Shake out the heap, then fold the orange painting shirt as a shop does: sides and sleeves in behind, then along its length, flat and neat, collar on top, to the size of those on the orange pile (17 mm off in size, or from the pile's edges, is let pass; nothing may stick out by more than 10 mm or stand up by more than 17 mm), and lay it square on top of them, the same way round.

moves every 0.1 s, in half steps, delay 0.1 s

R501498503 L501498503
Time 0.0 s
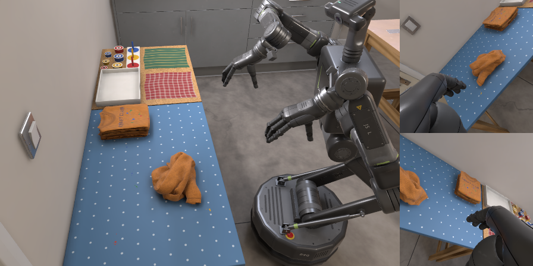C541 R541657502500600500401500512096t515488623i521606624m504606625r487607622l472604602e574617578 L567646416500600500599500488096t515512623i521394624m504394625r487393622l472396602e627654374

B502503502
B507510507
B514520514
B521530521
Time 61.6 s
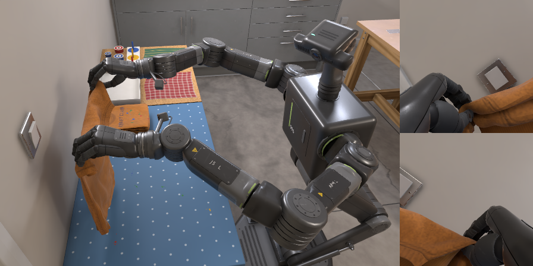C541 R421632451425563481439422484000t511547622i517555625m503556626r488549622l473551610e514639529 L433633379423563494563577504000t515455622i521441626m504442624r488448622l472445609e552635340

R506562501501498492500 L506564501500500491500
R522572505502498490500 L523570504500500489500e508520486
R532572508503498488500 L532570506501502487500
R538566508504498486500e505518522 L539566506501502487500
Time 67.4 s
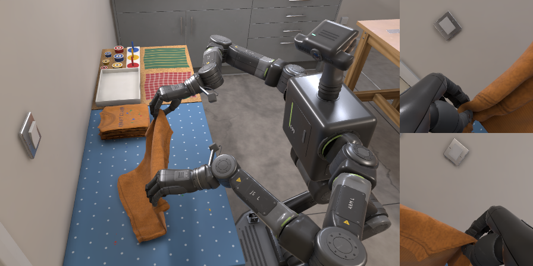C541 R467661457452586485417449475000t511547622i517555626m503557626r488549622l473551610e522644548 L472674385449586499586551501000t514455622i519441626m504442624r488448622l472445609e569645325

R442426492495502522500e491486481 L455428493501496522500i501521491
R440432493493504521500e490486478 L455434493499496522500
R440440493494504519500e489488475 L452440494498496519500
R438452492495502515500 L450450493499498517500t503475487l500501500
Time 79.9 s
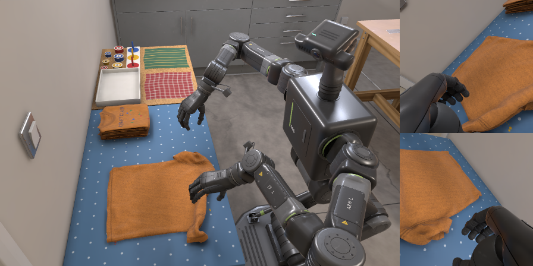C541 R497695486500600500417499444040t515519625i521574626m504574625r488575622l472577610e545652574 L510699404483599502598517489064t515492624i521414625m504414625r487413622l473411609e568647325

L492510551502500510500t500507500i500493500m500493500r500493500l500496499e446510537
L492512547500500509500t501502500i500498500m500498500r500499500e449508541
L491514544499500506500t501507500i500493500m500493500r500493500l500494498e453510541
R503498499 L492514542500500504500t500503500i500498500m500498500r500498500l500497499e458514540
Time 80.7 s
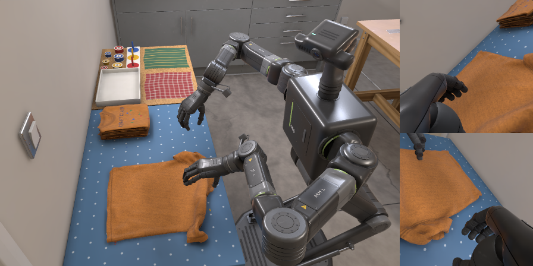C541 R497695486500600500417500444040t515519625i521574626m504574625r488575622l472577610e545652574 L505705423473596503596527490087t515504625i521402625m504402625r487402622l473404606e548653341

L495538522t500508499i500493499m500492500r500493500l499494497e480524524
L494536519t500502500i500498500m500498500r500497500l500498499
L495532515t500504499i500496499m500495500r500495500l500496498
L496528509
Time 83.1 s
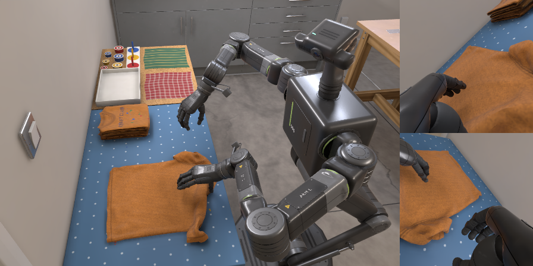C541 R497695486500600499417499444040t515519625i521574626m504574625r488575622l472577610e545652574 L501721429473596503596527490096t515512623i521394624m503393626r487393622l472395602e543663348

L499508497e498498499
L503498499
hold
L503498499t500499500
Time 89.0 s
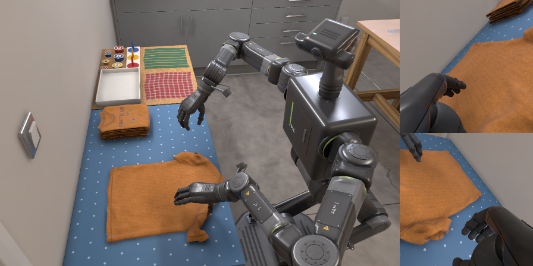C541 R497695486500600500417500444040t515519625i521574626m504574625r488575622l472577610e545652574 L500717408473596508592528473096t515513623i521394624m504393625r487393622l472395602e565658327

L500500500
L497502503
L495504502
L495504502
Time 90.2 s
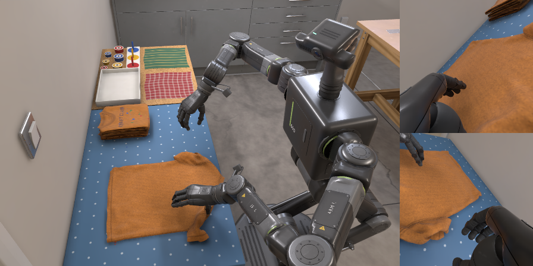C541 R497695486500600499417499445040t515519625i521574626m504574625r488575622l472577610e545652574 L498721409474596508593527474096t515513623i521394624m504393625r487393622l472395602e563660328

Lt500499500
hold
hold
hold
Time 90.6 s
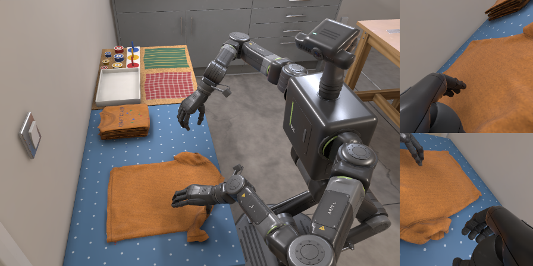C541 R497695486500600499417500444040t515519625i521574626m504574625r488575622l472577610e545652574 L498721409474596508593527474096t515513623i521394624m504393625r487393622l472395602e563660328

Lt501499501
L504498500499500502500
L510498498
L514500498
L518500495t500500499
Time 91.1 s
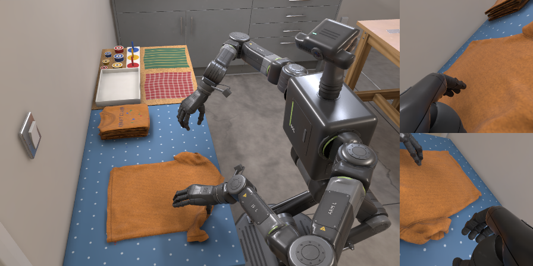C541 R497695486500600499417499444040t515519625i521574626m504574625r488575622l472577610e545652574 L499721409474596507592527473096t515511623i521394624m504393625r487393622l472395602e564660328

L522500495t500501499
L524500495
L524500495
L524500495t500501500
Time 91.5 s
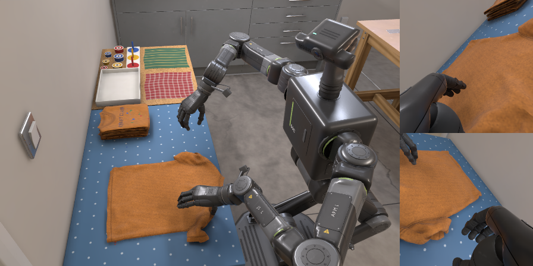C541 R497695486500600499417499444040t515519625i521574626m504574625r488575622l472577610e545652574 L503721408474596507592527474096t515510623i521394624m504393625r487393622l472395602e566661326

L525500494t501500500
L525500494
L524500495t501499500
L524500495
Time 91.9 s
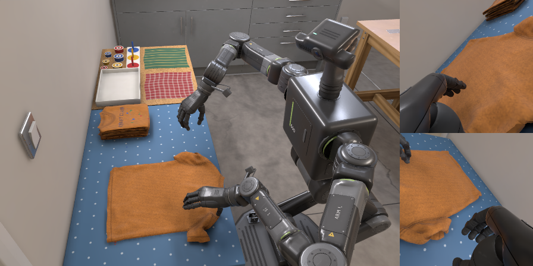C541 R497695486500600499417499444040t515519625i521574626m504574625r488575622l472577610e545652574 L508721407474596507592527473096t516509623i521394624m504393625r487393622l472395602e570662324

L520500496t501499500
L517500497
L512500497
hold
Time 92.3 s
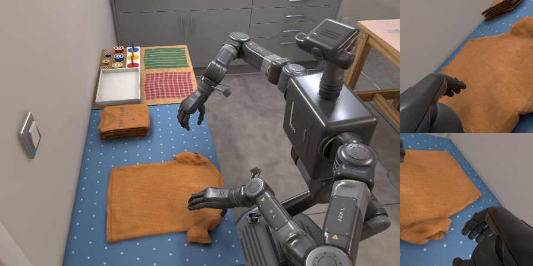C541 R497695486500600499417499444040t515519625i521574626m504574625r488575622l472577610e545652574 L512721406474596508592527473096t516506624i521394624m504393625r487393622l472395602e572662323

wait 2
L502500501
hold
Lt500501500
L503486499e501486498
L502470496
L501458492t500503500
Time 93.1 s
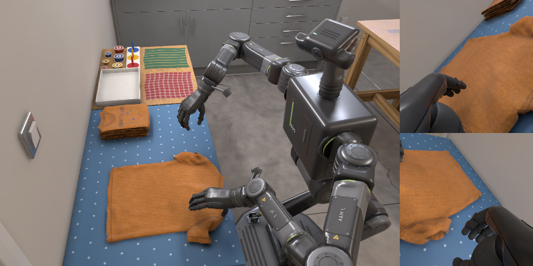C541 R497695486500600500417499444040t515519625i521574626m504574625r488575622l472577610e545652574 L512720406474596507593527474096t516506624i521394624m504393625r487393622l472395602e573661323

L501460487t499505500
L501464478500502500500
L500468471500506500500
L500470461500508500500t500501500
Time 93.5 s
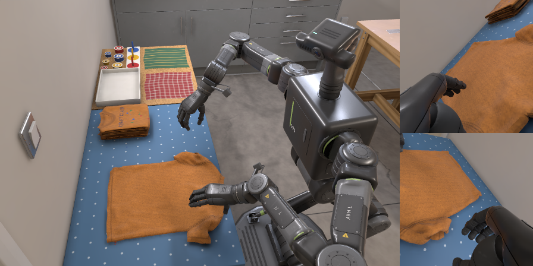C541 R497695486500600499417499444040t515519625i521574626m504574625r488575622l472577610e545652574 L512713403474596508592527473096t515511623i521394624m504393625r487393622l472395602e577656320

L499474449501512498500
L499478438499514497500
L498480431499516497500
L499484429499518497500
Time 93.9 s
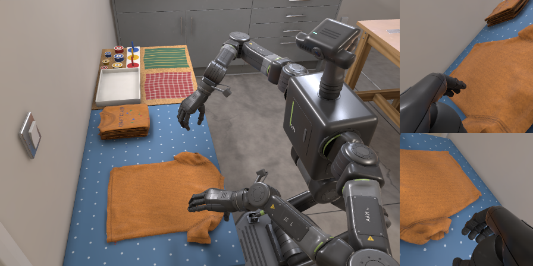C541 R497695486500600499417499444040t515519625i521574626m504574625r488575622l472577610e545652574 L512707393476597509590526465096t515512623i521394624m504393625r487393622l472395602e590652316

L498488427499518497500
L498492431498518499500
L496496439498516499500
L497498462500510500500
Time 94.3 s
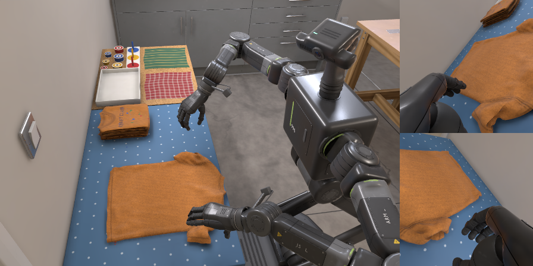C541 R497695486500600499417499444040t515519625i521574626m504574625r488575622l472577610e545652574 L512705378478597512585525454096t515512623i521394624m504393625r487393622l472395602e604651314

L500498485
hold
hold
hold
hold
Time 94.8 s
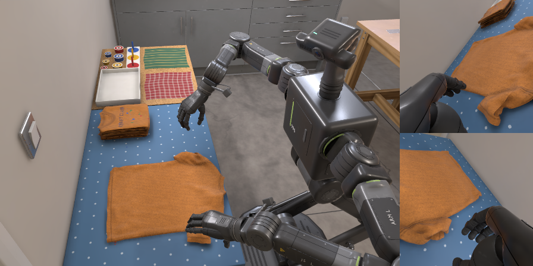C541 R497695486500600500417499445040t515519625i521574626m504574625r488575622l472577610e545652574 L512705373479597513583525450096t515512623i521394624m504393625r487393622l472395602e607652314

L501500503
L500500504
hold
hold
hold
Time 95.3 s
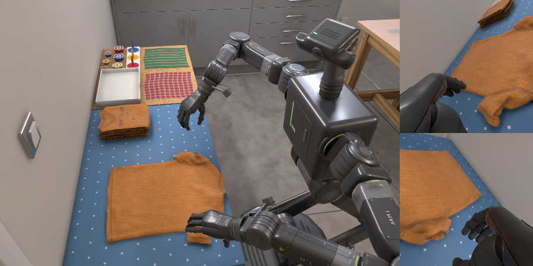C541 R497695486500600500417499444040t515519625i521574626m504574625r488575622l472577610e545652574 L511705373479597513583525450096t515512623i521394624m504393625r487393622l472395602e606652314

R499500497497494503500t500497500i500503500m500503500r500503500l500503500 L499498502
R496500494495488506500t500498500i500502500m500502500r500501500l500502500 L498498505
R493502490491484509500t500494500i500506500m500506500r500506500l500506500 L494500508
R492504488491484511500t500498500i500501500m500501500r500501500l500501500 L493500510502502501500
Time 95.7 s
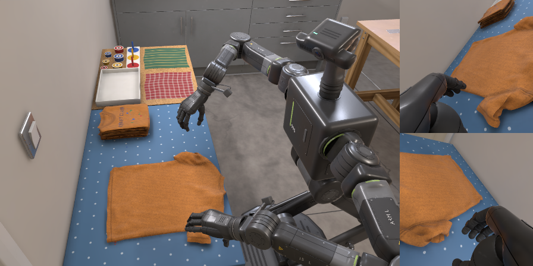C541 R497695484497600497420496440044t515518625i521576626m504576625r488577622l472579610e546652574 L511705374479597513583525450096t515512623i521394624m504393625r487393622l472395602e606652314

R490508487489482510500t500494500i500506500m500506500r500506500l500506499 L491502509
R489510486489482510500t500499500i500501500m500501500r500501500l500501499 L491502511501500503500
R489514484491482511500t500493500i500507500m500507500r500507500l500507500 L491504511e485492500
R490516483491482511500t500498500i500502500m500502500r500502500l500502500 L490506513e482488501
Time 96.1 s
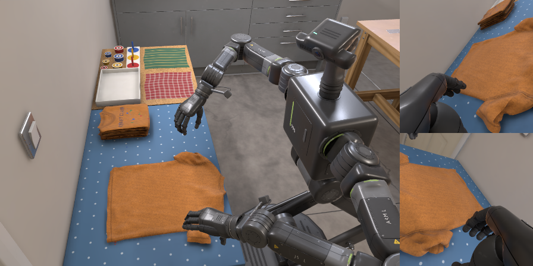C541 R494697481490599488429485431053t515513625i521581626m504581625r488581622l472583609e548654575 L509706376478597514583526450096t515512623i521394624m504393625r487393622l472395602e603651314

R488518482491484511500t500493500i500507500m500507500r500507500l500506500 L488506512
R487520481491486509500t500498500i500502500m500502500r500502500l500501500 L488508512501500503500
R487524479493488506500t500493500i500507500m500507500r500507500l501503499 L487510514
R486524478494490504500t500497500i500503500m500503500r500503500l501502499 L487510514
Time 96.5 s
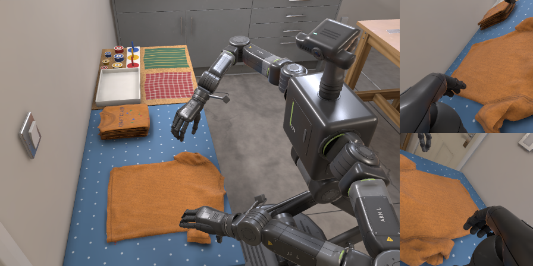C541 R491702476485597481439476424063t515508625i521586626m504586625r488587622l472589609e547657575 L506708379477596514582527450096t515512623i521394624m504393625r487393622l472395602e599650315

R486524478496494505500t500492500i500508500m500508500r500508500l500507497 L487510514
R487524479498496504500t500496500i500503500m500503500r500503500l499507498 L486510511
R488526482499498502500t500492500i500508500m500508500r500508500l499509497 L486512511
R488528482t500496500i500503500m500504500r500504500 L486514511
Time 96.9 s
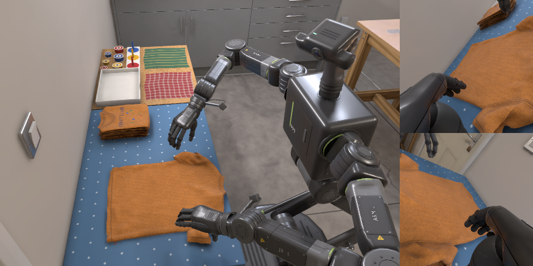C541 R488707472484596478443473422077t515501625i521593626m504593625r487593622l473592608e544660572 L503711381477596514582527450096t515512623i521394624m504393625r487393622l472395602e594650315

R488528482t500492500i500508500m500509500r500508500l500508496 L488516512
R490528483t500496500i500503500m500504500r500504500l499505498 L489516510
R491526485t500492499i500507499m500508500r500508500l499507496 L491516509
R494522489t501494499i500504499m500506500r500506500l499507496 L492512507
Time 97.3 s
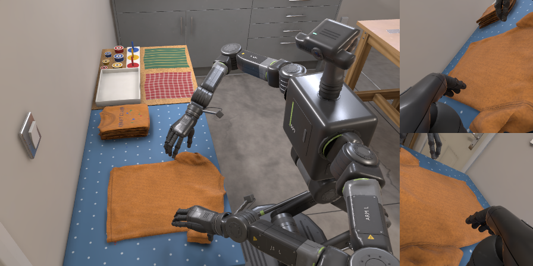C541 R485714468484596478443473422092t515493624i521600626m504601625r487601622l472599605e540663569 L500714383477596514582527450096t515512623i521394624m504393625r487393622l472395602e589651316

R499512493i500507498 L496506505
hold
Rt500499500
R501498503
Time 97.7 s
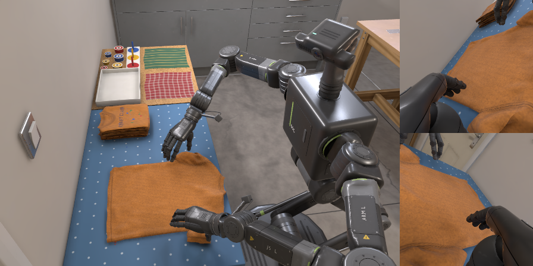C541 R485716466484596478443473422096t515488623i521606624m504606625r487607622l472605602e538665567 L499716384477596514582527450096t515512623i521394624m504393625r487393622l472395602e587652317

hold
hold
hold
R501496503
hold
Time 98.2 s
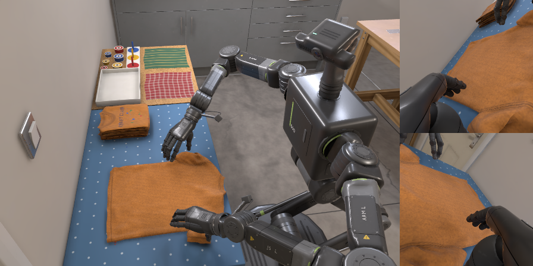C541 R485716467484596478443473422096t515488623i521606624m504606625r487607622l472605602e538665567 L499716384477596514582527450096t515512623i521394624m504393625r487393622l472395602e587652317

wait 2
R501500498 L502500501
R502504496 L502504501
R502508496 L502506501
R500508496 L502508501
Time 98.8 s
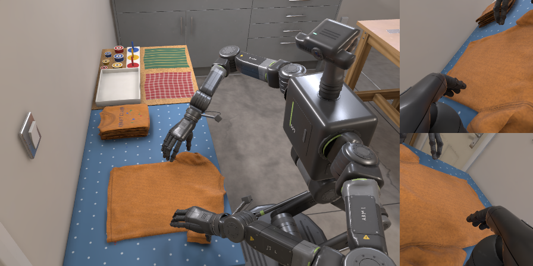C541 R484717466484596478443473422096t515488623i521606624m504606625r487607622l472605602e538666567 L499717384477596514582527450096t515512623i521394624m504393625r487393622l472395602e587652317

R500508496 L502508501
R501508494 L502510501
R501510494 L502510501
R500508496 L501508503
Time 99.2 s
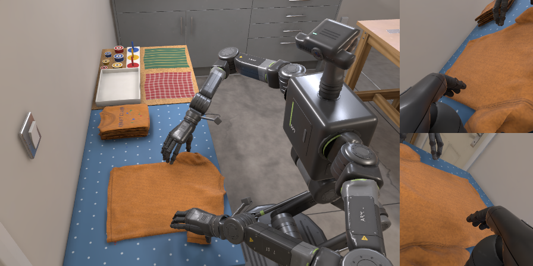C541 R484719465484596478443473422096t515488623i521606624m504606625r487607622l472605602e537667566 L499719384477596514582527450096t515512623i521394624m504393625r487393622l472395602e586653317

R501506498 L501504503
R501504498 L504504502
R503502499
R503500499 L502500501
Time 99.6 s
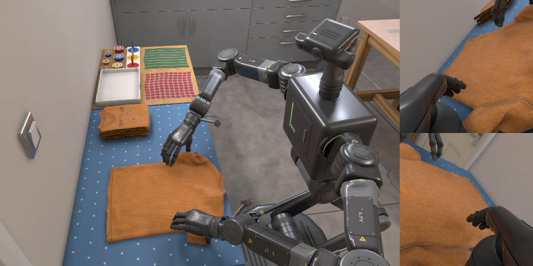C541 R484721464484596478443473422096t515488623i521606624m504606625r487607622l472605602e536668565 L499721385477596514582527450096t515512623i521394624m504393625r487393622l472395602e586654317

Re498494499
hold
hold
R505500504 L505500498
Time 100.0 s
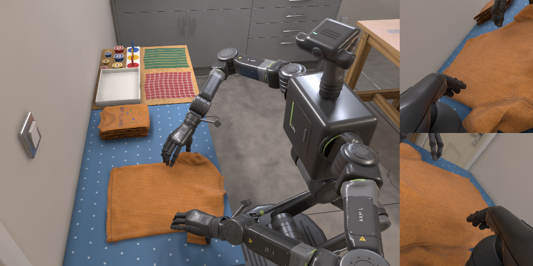C541 R484721464484596478444473422096t515487623i521606624m504606625r487607622l472605602e536667565 L499721385477596514582527450096t515512623i521394624m504393625r487393622l472395602e586654317

R507500508 L508500497t500501500
R510500513 L512500497
R511500514 L515500496
R512500516 L516500494
